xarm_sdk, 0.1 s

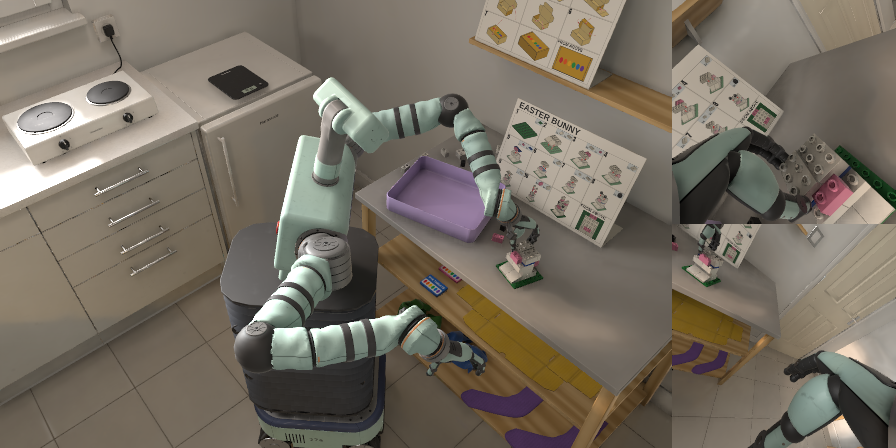R 378 -420 212, 0 0 -100, 99 17 0, 81, tips 13 -10 103, 18 89 104, 3 90 105. L 603 72 95, 2 -3 -100, -90 -44 -1, 43, tips 13 -12 105, 17 -67 106, 4 -68 106. Base. Camera 245 -1100 1298, -10 71 -70, 99 9 -5
right.set_servo_cartesian([378.1, -420.1, 212.0, -180.0, 0.0, 99.9])
right.set_gripper_position(850)
right.move_thumb(12.7, -10.5, 103.3)
right.move_index(17.8, 89.1, 104.2)
right.move_middle(3.4, 89.7, 105.2)
left.set_servo_cartesian([602.6, 72.1, 95.4, -179.7, -1.8, -63.6])
left.set_gripper_position(455)
left.move_thumb(12.7, -11.8, 104.7)
left.move_index(17.2, -67.2, 105.5)
left.move_middle(3.8, -67.7, 105.6)
base.move(0.0, 0.0, 0.0)

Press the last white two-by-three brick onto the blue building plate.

right.set_servo_cartesian([378.5, -420.2, 211.9, -179.9, -0.1, 99.9])
right.move_thumb(12.6, -10.3, 103.3)
right.move_index(17.8, 89.0, 104.3)
right.move_middle(3.4, 89.6, 105.3)
left.set_servo_cartesian([602.9, 72.0, 89.5, -179.7, -1.8, -63.6])
left.set_gripper_position(292)
left.move_thumb(14.2, -31.2, 100.7)
left.move_index(17.2, -53.7, 103.6)
left.move_middle(3.8, -60.2, 104.1)
